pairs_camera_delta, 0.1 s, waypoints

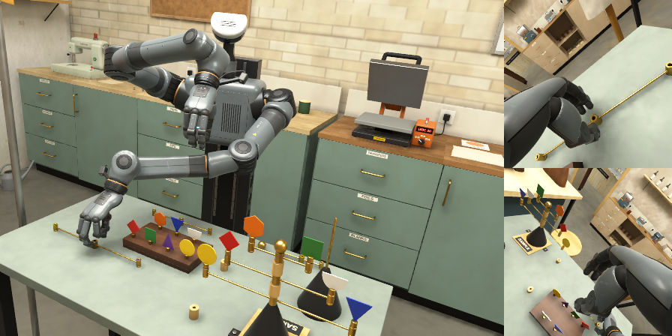R -127 -73 1007, -10 93 35, -21 33 -92, 46, tips 17 16 123, 26 78 124, 6 78 124, -13 40 67. L -439 194 1106, -10 93 34, 45 -27 85, 36, tips 17 -21 123, 26 -73 125, 6 -73 124, -13 -40 67. Camera 645, 10 -93 -35

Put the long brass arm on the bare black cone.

R: position x=+1 y=+0 z=+0 grip=+1 thumb thumb_x=+0 thumb_y=-1 thumb_z=+0 index index_x=+0 index_y=-1 index_z=+0 middle middle_x=+0 middle_y=+0 middle_z=+0 ring ring_x=+0 ring_y=+0 ring_z=+0 | L: position x=-5 y=+12 z=+6 rotation rx=+0.0 ry=-0.9 rz=-0.1 grip=+1 thumb thumb_x=+0 thumb_y=+1 thumb_z=+0 index index_x=+0 index_y=+0 index_z=+0 middle middle_x=+0 middle_y=+0 middle_z=+0 ring ring_x=+0 ring_y=+0 ring_z=+0
